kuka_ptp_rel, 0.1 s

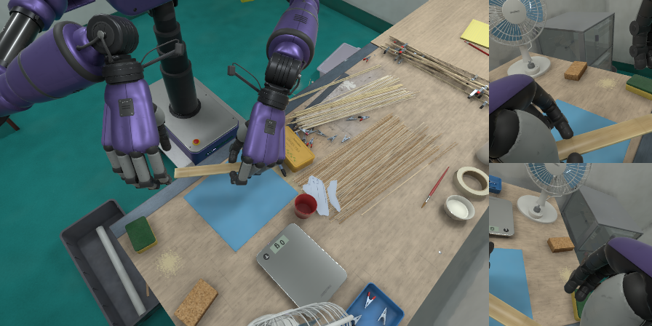R joints 68 57 -47 120 47 -108 83, 743 -467 189, 4 8 -100, 79 -62 -2, 86, tips 26 26 218, 37 139 219, 7 137 219, -22 140 212, -48 142 191. L joints 88 -3 -87 57 90 -44 28, 844 -303 87, -27 -37 -89, -80 60 -1, 13, tips 29 -54 195, 30 -109 197, 11 -79 109, -17 -75 98, -39 -74 89. Torso joints 354. Camera 1226 -600 866, -40 37 -84, 67 74 0

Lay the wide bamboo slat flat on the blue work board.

R: PTP_REL {A1 -0.53, A2 2.64, A3 1.45, A4 0.42, A5 1.58, A6 1.05, A7 -1.31}
R: GRIP(87.7)
L: PTP_REL {A1 0.50, A2 0.77, A3 -1.18, A4 1.57, A5 -2.35, A6 0.86, A7 4.65}
L: GRIP(0.0)
